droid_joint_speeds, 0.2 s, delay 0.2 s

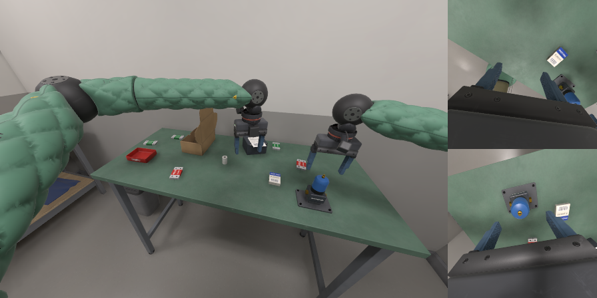R joints -47 95 60 134 101 -97 72, 505 -435 1064, 0 0 -100, 39 92 0, 94. L joints 105 12 -91 104 -76 88 -89, 625 -187 1091, 0 0 -100, 0 -100 0, 81. Torso joints 621. Base. Head -9 31. Camera 150 -20 1402, 84 -13 -53, -15 -99 0

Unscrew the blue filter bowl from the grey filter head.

[-0.08, -0.11, -0.16, 0.11, -0.21, 0.13, 0.00, 0.35, 0.00, 0.00, 0.00, 0.00, 0.00, 0.00, 0.00, 0.26, 0.000, 0.000, 0.000, 0.00, 0.00, 0.00]
